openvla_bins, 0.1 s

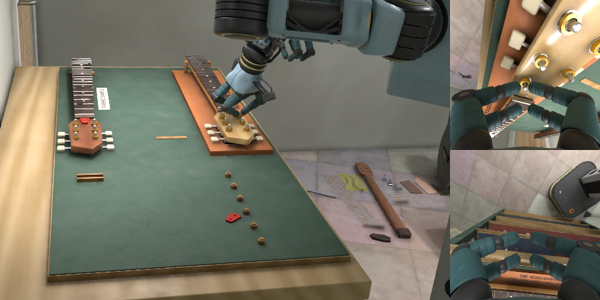R 189 -241 1767, -7 91 40, 36 40 -84, 13, tips 19 -15 109, 19 15 109, -19 14 109, -19 -14 109. L 19 -88 1496, -29 71 64, -78 21 -59, 9, tips 19 12 110, 19 -13 109, -19 -12 109, -19 12 109. Base. Camera 574, 7 -91 -40

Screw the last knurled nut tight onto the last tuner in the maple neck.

128 128 128 128 128 128 30 128 128 128 128 128 128 128 128 128 128 128 128 128 128 128 128 127 128 2 128 128 128 128 130 128 128 130 128 128 126 128 128 128 128
